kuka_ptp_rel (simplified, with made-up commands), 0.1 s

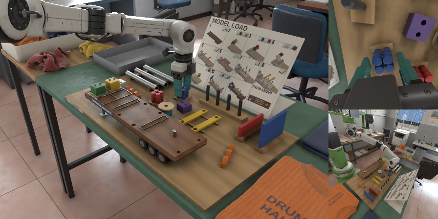R joints -21 73 92 50 -78 -78 61, 933 -96 52, 0 0 -100, -100 3 0, 57. Torso joints 446. Base. Camera -16 -607 606, 73 46 -51, 52 -85 -2

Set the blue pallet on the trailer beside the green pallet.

PTP_REL {A1 0.08, A2 -0.01, A3 -0.04, A4 -0.17, A5 -0.06, A6 -0.08, A7 0.11}
GRIP(17.0)
